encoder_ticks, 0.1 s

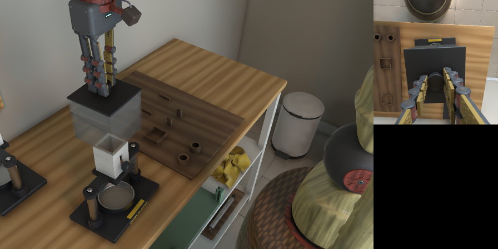R joints -21 0 22 91 0 66 8, 517 189 1234, 0 0 -100, -23 97 0, 28. Torso joints 295. Camera -21 565 1674, 48 -59 -65, -74 -67 6
1809,2050,2299,3088,2049,2803,2134,28,295

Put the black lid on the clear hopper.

1808,2051,2298,3086,2049,2806,2134,20,294
